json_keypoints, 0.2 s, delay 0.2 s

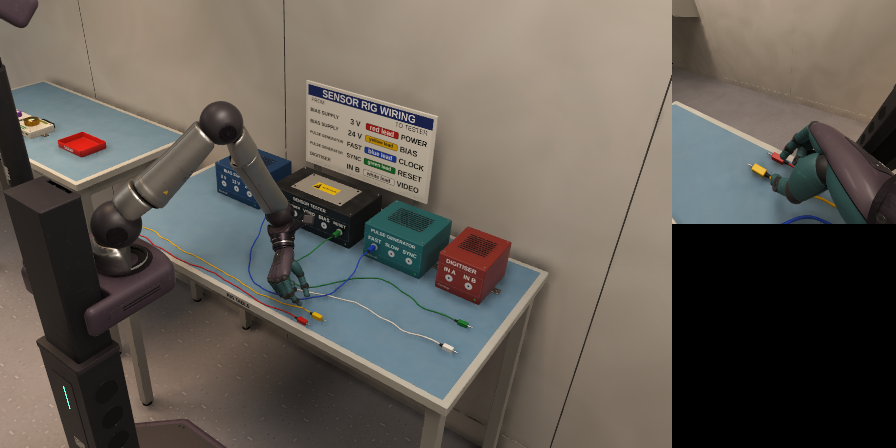R 355 -328 56, 11 -57 -82, -98 -18 0, 13, tips 15 27 124, 15 67 125, 7 44 74, -10 40 66, -21 39 59. Base. Camera -628 -1135 1077, 69 49 -53, 60 -80 3
{"arm": {"points": [341.7, -259.7, 153.6, 370.9, -324.5, 55.6, 338.2, -330.5, 55.5], "thumb": [15.4, 26.9, 123.9], "index": [14.8, 66.6, 125.5], "middle": [6.6, 43.6, 74.4], "ring": [-9.9, 40.2, 65.8], "little": [-21.1, 39.5, 59.4]}, "base": [0.0, 0.0, 0.000]}

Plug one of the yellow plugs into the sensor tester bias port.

{"arm": {"points": [349.3, -289.2, 128.4, 378.3, -354.0, 30.3, 346.0, -360.0, 30.2], "thumb": [15.4, 26.5, 124.0], "index": [14.7, 66.3, 125.4], "middle": [6.6, 43.2, 74.1], "ring": [-9.9, 40.3, 65.8], "little": [-20.9, 39.5, 59.4]}}
